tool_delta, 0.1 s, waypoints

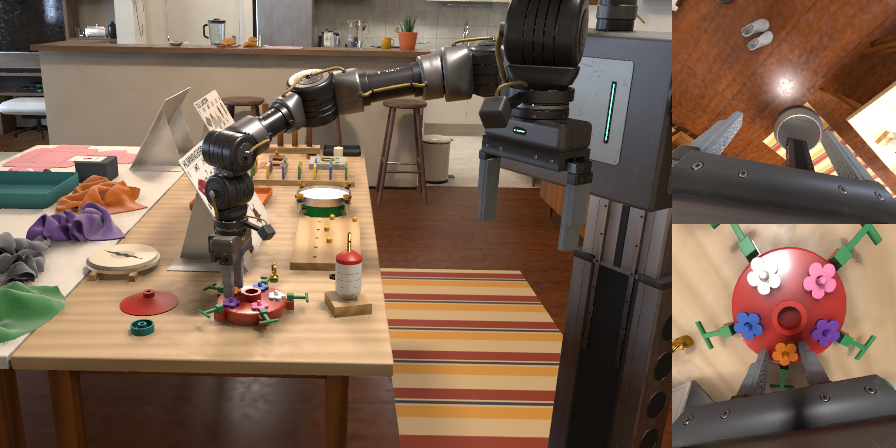R -202 553 1278, 1 100 0, -22 0 -97, 40. L 216 228 717, 0 100 0, -52 0 85, 110. Base. Camera 597, 0 31 95, 100 -2 0

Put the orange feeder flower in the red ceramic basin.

R500500500500500500500 L500500500 B500500501
